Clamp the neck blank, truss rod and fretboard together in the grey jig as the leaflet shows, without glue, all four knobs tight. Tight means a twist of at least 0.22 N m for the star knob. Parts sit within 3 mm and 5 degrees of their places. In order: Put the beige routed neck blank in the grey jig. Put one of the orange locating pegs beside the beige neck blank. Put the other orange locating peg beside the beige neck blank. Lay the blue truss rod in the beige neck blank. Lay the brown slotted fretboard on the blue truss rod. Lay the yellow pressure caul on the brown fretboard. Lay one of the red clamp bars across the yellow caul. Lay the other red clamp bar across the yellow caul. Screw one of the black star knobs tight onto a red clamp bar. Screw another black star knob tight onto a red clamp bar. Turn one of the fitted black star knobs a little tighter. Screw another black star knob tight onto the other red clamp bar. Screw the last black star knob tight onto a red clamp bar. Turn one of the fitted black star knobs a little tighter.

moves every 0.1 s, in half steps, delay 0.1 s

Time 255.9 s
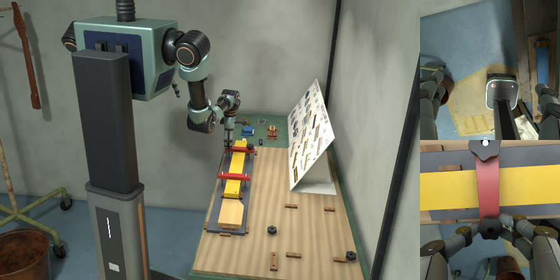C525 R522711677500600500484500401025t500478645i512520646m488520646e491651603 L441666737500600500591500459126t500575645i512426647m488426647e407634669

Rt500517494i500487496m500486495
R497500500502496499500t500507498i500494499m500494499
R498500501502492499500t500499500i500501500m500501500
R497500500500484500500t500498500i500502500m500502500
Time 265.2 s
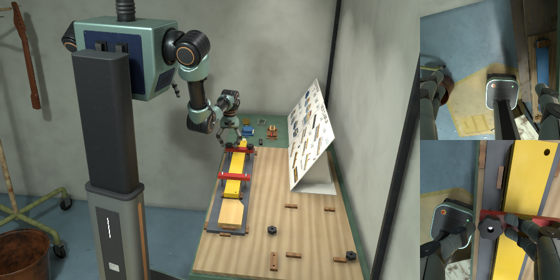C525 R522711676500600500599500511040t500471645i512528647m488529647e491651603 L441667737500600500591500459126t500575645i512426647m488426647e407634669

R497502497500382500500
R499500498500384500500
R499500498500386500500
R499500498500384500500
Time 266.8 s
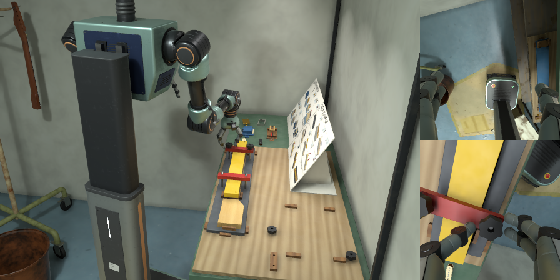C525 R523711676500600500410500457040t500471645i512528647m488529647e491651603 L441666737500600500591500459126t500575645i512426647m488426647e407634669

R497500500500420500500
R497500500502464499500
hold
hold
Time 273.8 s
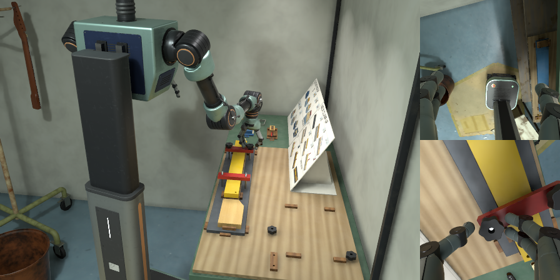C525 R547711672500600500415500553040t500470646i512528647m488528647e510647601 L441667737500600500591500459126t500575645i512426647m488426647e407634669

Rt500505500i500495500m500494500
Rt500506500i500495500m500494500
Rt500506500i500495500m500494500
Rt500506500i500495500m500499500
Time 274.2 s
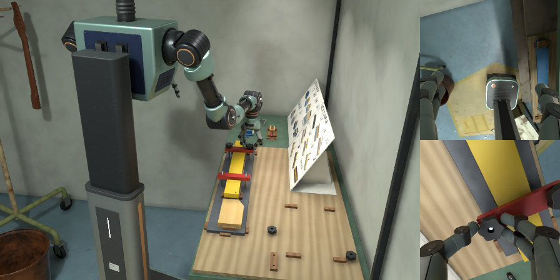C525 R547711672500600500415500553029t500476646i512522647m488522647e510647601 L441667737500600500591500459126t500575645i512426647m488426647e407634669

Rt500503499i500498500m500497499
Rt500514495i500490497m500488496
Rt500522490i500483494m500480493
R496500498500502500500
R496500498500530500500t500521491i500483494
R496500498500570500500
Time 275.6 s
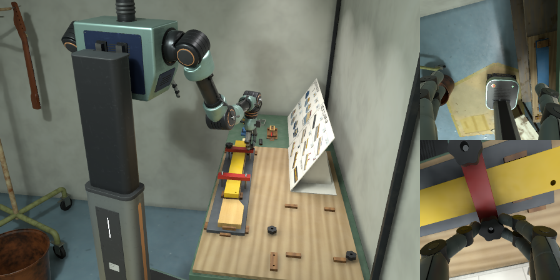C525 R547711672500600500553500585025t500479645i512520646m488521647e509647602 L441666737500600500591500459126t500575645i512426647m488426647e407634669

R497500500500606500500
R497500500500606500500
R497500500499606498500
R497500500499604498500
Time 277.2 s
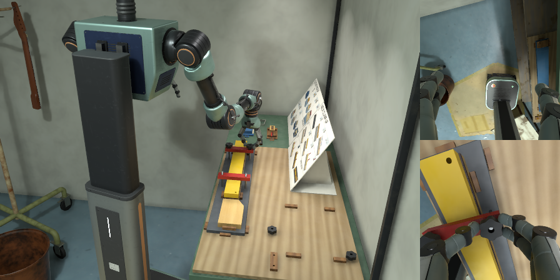C525 R547709673500600500593500463029t500476645i512520647m488524648e509647602 L442667737500600500591500459126t500575645i512426647m488426647e407634669

R496462495t500493500i500508500m500506500
R497472500t500494501m500505500
hold
hold
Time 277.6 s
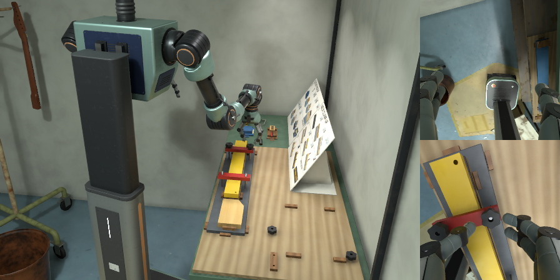C525 R547703673500600500593500463041t500470645i512528646m488530647e510647601 L441667737500600500591500459126t500575645i512426647m488426647e407634669

hold
Ri500501500
B498501493
Rm500499500 B493502477
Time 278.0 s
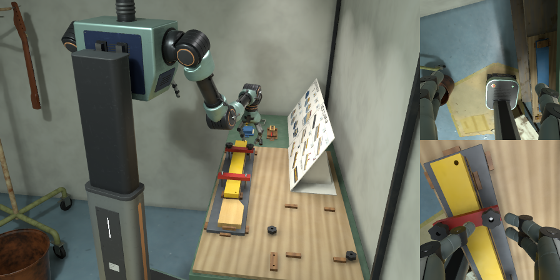C525 R547703672500600500593500462043t500470646i512529646m488530647e510647601 L442667737500600500591500459126t500575645i512426647m488426647e407634669

B487504460
B483506448
B483507447
B484505453
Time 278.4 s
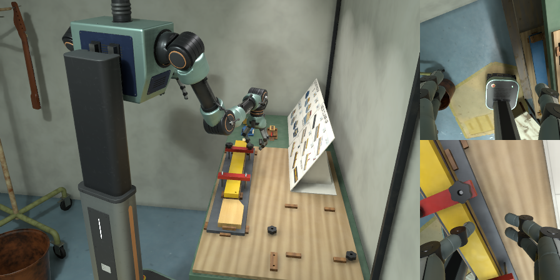C525 R552702653500600500588500452042t500470646i512529646m488529647e508647589 L455666729500600500586500448126t500575645i512426647m488426647e412634667

B490502472
B496501485
R508506504 B497500482
B493499466
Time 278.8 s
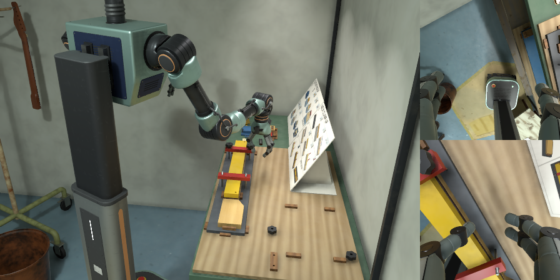C525 R556703638500600500583500444042t500470646i512529646m488529647e505647576 L467667723500600500581500441126t500575645i512426647m488426647e419633663

B488498452
B485497446
B486496450
R496500501500500500500 B491497466
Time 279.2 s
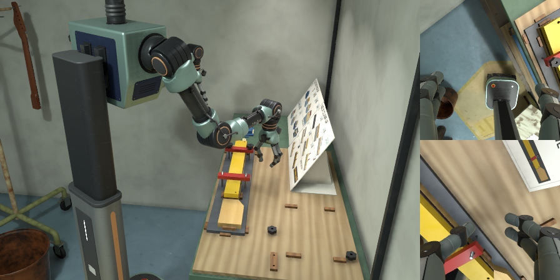C525 R561702611500600501574500433042t500470646i512529646m488529647e502647558 L484666707500600501571500430126t500575645i512426647m488426647e429634657

hold
hold
hold
hold
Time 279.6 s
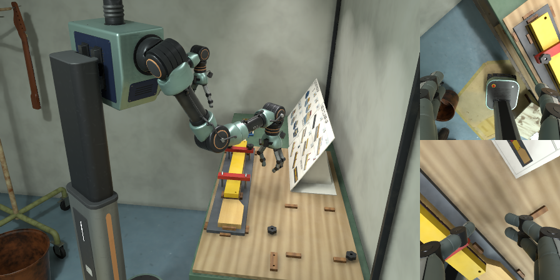C525 R562703608500600500572500431042t500470646i512529646m488529647e501647556 L488667707500600500570500428126t500575645i512426647m488426647e431633656

hold
hold
hold
hold
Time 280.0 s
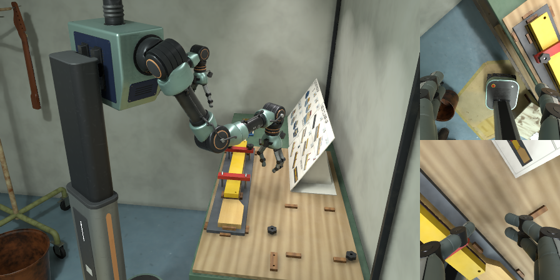C525 R561703607500600500572500431042t500470646i512529646m488529647e501647555 L487666706500600500570500428126t500575645i512426647m488426647e430634656

hold
hold
R499500496500498500500
R506494482500490500500
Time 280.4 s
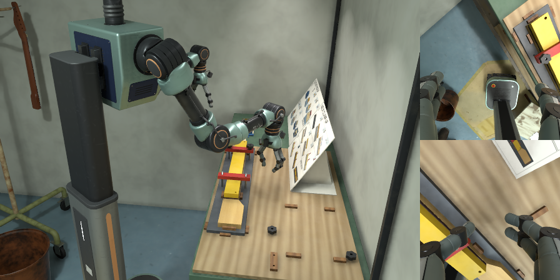C525 R562703607500600500573500431042t500470646i512529646m488529647e501647556 L487666706500600500570500428126t500575645i512426647m488426647e430633656

R517486463499480498500
R531478439500468497500
R538472420500458497500
R544468411499452498500
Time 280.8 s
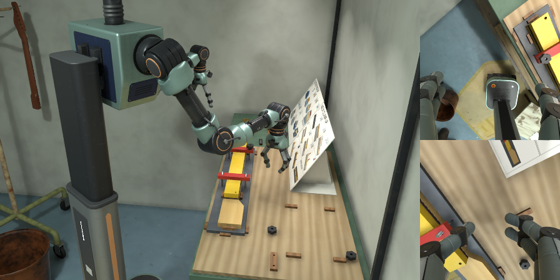C525 R568698596501600500586499449042t500470646i512529646m488529647e506646545 L487667706500600500570500428126t500575645i512426647m488426647e430633656

R545466410499450498500
R545466410499452498500
R543468414499452498500
R545466410499450498500
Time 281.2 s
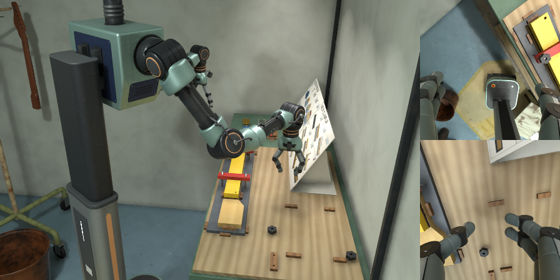C525 R577692579503600500598497478042t500470646i512529646m488529647e512642533 L487667706500600500570500428126t500575645i512426647m488426647e430633656

R545468410499452498500
R545468410496452498500
R545466410496452498500
R544466411499452498500
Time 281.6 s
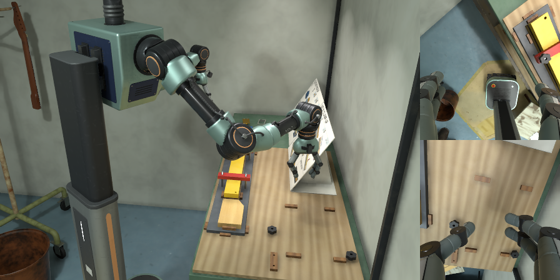C525 R587685560504600499599496514042t500470646i512529646m488529647e519633516 L487666706500600500570500428126t500575645i512426647m488426647e430633656

R544468411499452498500
R545466410497450497500
R545466410496450498500
R545466410496450498500
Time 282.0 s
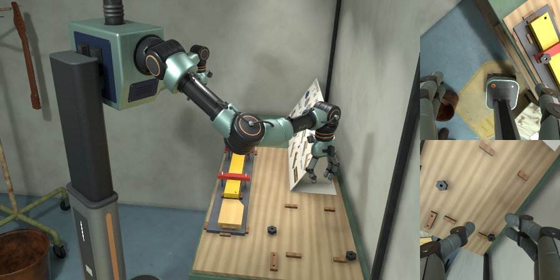C525 R598677538505600499585496552042t500470646i512529646m488529647e524618502 L487666706500600500570500428126t500575645i512426647m488426647e430633657

R545466412496450498500
R545466410496450498500
R544468411496452498500
R544468411495452497500
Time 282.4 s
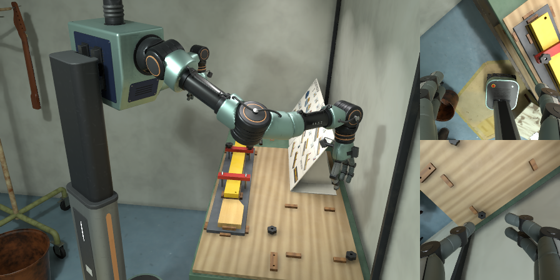C525 R608671522506600499565497576042t500470646i512529646m488529647e527610499 L487666706500600500570500428126t500575645i512426647m488426647e430633657

R540468416495454497500
R531474434496462498500
R520484455499474498500
R510492477499486498500
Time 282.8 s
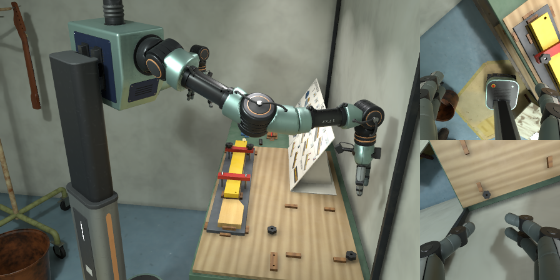C525 R617665505508600500538497593042t500470646i512529646m488529647e532604502 L487666706500600500570500428126t500575645i512426647m488426647e430633657

hold
hold
R494500499
hold
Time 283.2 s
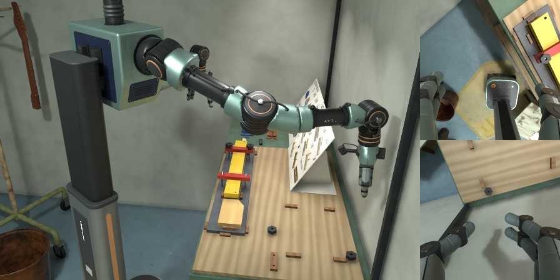C525 R617664504508600499536498593042t500470646i512529646m488529647e532604503 L487666706500600500570500428126t500575645i512426647m488426647e430633657

R496504501 L497506500
R496514501e503514503 L497516500e503512497
R496524501e501526502 L497528500e504526499
R496534501e501538502 L497538500e504536499
R497542500e503540503 L498542501e503538497
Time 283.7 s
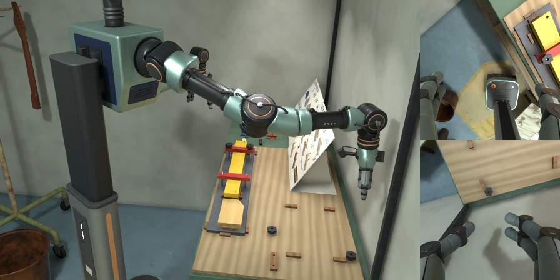C525 R617668504508600499536498593042t500470646i512529646m488529647e532609503 L487671706500600500570500428126t500575645i512426647m488426647e430638656

R496552501e502546506 L498552501e502542496
R496554501e502546506 L497556500e502544496
R496546501e503542503 L496548501e503542497
R494542499e501542502 L496544501e503542497
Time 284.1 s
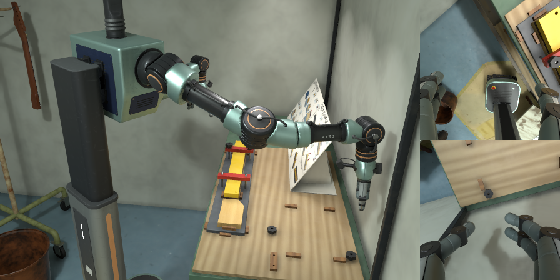C525 R617679504508600499536498593042t500470646i512529646m488529647e532619503 L487681706500600500570500428126t500575645i512426647m488426647e430648656

R494538499e501540502 L497540500e504540499
R494542499e503542503 L497544500e503540497
R496540501e503542503 L497542500e503540497
R496542501e503542503 L497544500e503540497
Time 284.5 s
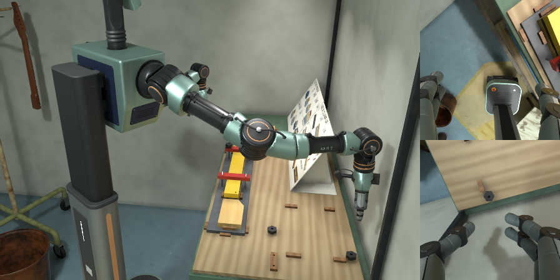C525 R617688504508600499536498593042t500470646i512529646m488529647e532628503 L487690706500600500570500428126t500575645i512426647m488426647e430657656

R497540500e501542502 L498542501e504540499
R497544500e503544503 L497546500e504542499
R496542501e501542502 L497544500e503542497
R496544501e501544502 L497546500e503542497
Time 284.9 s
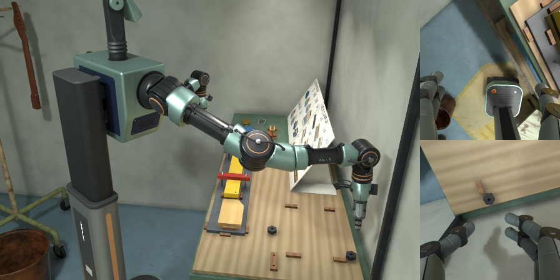C525 R617697504508600499536498593042t500470646i512529646m488529647e532637503 L487699706500600500570500428126t500575645i512426647m488426647e430666656

R494542499e501542502 L498544501e504542499
R494542499e501542502 L498544501e504542499
R496544501e503544503 L497546500e503542497
R497540500e503542503 L497542500e503540497
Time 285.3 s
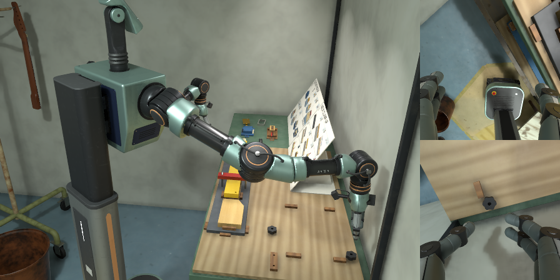C525 R617706504508600499536498593042t500470646i512529646m488529647e532646503 L487709706500600500570500428126t500575645i512426647m488426647e430675656

R497542500e503542503 L497542500e503540497
R497542500e501542502 L497544500e503542497
R496544501e501544502 L497544500e503542497
R496538501e500542500 L497540500e504540499
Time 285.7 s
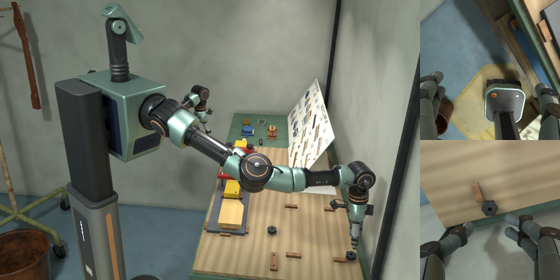C525 R617714504508600499536498593042t500470646i512529646m488529647e532653503 L487716706500600500570500428126t500575645i512426647m488426647e430682656

R496528501e502536499 L498532501e506536501
R497518500e502526499 L498522501e506526501
R497510500
R496502501
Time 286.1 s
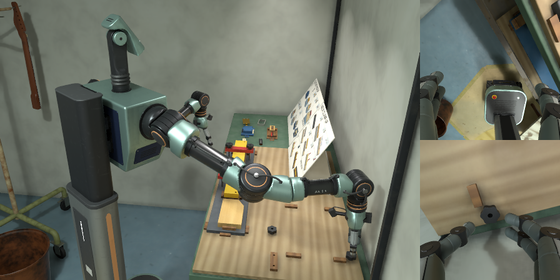C525 R617721504508600499536498593042t500470646i512529646m488529647e532661503 L487723706500600500570500428126t500575645i512426647m488426647e430690657

hold
hold
L497504500
hold
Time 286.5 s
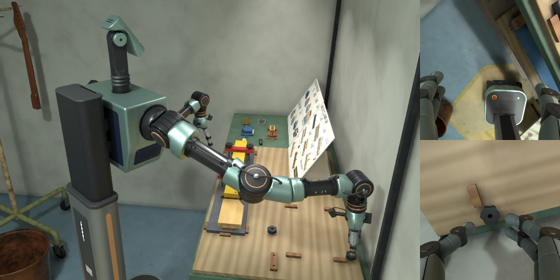C525 R617721504508600499536498593042t500470646i512529646m488529647e532661502 L487723706500600500570500428126t500575645i512426647m488426647e430690657

R496510501499502498500
R494520499499506498500
R494530499500508500500
R496536501
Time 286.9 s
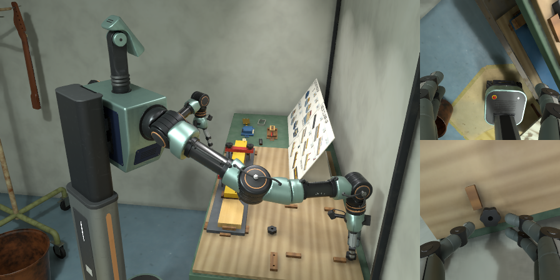C525 R617724504509600498539498592042t500470646i512529646m488529647e532662503 L487723706500600500570500428126t500575645i512426647m488426647e430690656

R497534503
R496524501
R497514500
hold
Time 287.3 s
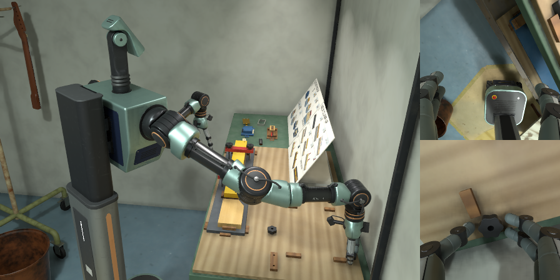C525 R617730504508600499540498592042t500470646i512529646m488529647e532664505 L487723706500600500570500428126t500575645i512426647m488426647e430690656

R496500501
hold
hold
hold
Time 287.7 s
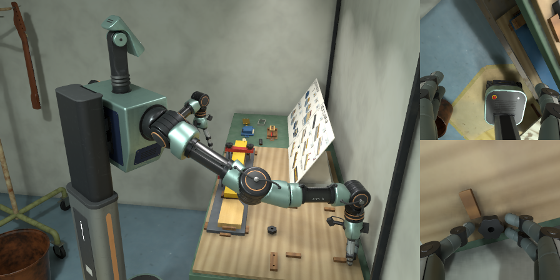C525 R617730504508600499540498592042t500470646i512529646m488529647e532665505 L487723706500600500570500428126t500575645i512426647m488426647e430690656

hold
hold
R497498500
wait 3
Rt500505500i500495500m500494500
hold
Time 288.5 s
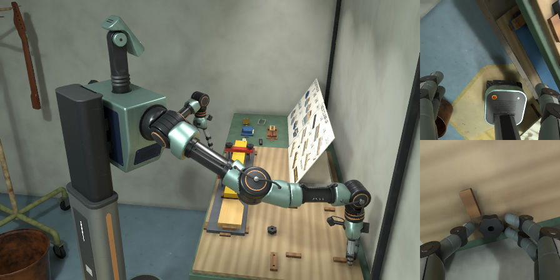C525 R617730504509600499540498592040t500471646i512528646m488528647e532664505 L487723706500600500570500428126t500575645i512426647m488426647e430690656

Rt500505500i500495500m500494500
Rt500505500i500495500m500494500
Rt500505500i500495500m500494500
Rt500501500i500495500m500494500
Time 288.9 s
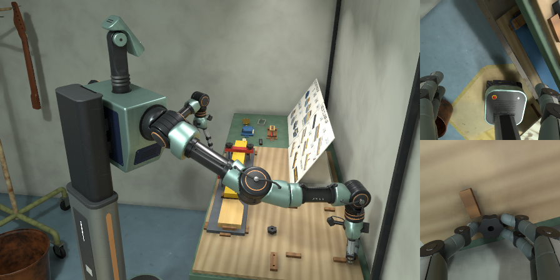C525 R617730504509600499540498592029t500476646i512523647m488522647e532664505 L487723706500600500570500428126t500575645i512426647m488426647e430690656

Rt500505498i500497499m500496498
Rt500512496i500493498m500492497
Rt500518493i500489496m500488495
hold
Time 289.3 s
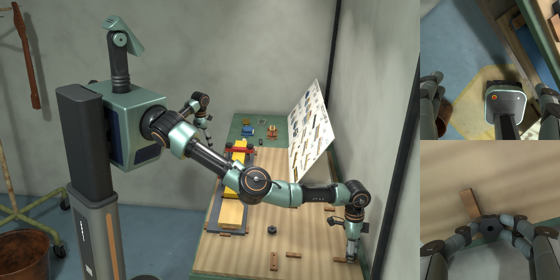C525 R617730504509600499540498592027t500477645i512522647m488520647e532664505 L487723706500600500570500428126t500575645i512426647m488426647e430690656

R496494501t500517494i500487496m500487496
R496482501
R497470500
R497464500
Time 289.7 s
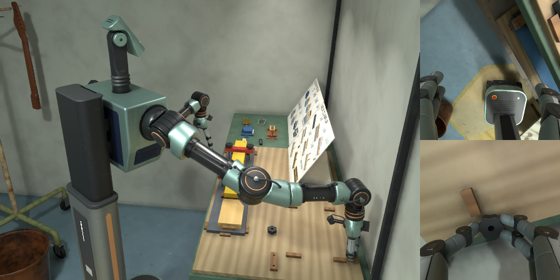C525 R617727504509600498540498592026t500478645i512522647m488520647e532663504 L487723706500600500570500428126t500575645i512426647m488426647e430690656

R496468501
R496482501
hold
hold
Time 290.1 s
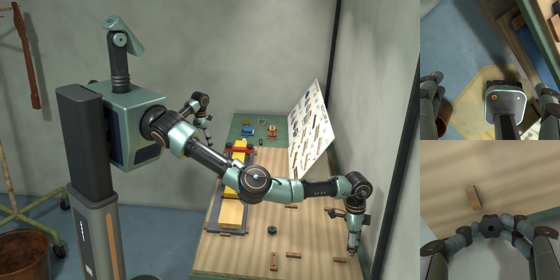C525 R617722504509600498540498592026t500478645i512522647m488520647e532662503 L487723706500600500570500428126t500575645i512426647m488426647e430690656

hold
R496494501 L497498500
R496486501e500486500 L497488500e503486497
R496476498e500474500 L498476501e503472497
R496466498e501464502 L498466501e503462497
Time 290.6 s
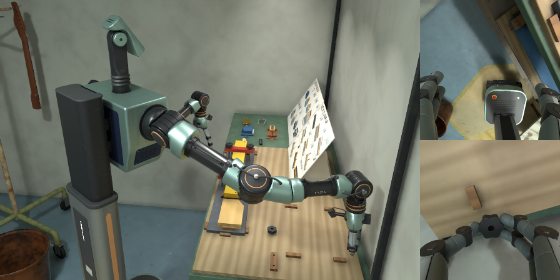C525 R617720504509600499540498592026t500478645i512522647m488520647e532659502 L487721706500600500570500428126t500575645i512426647m488426647e430688657

R496456501e500458500 L497460500e504458499
R496446501e502454499 L497450500e504454499
R496452501e500456500 L497454500e504454499
R497456500e501456502 L497456500e504456499
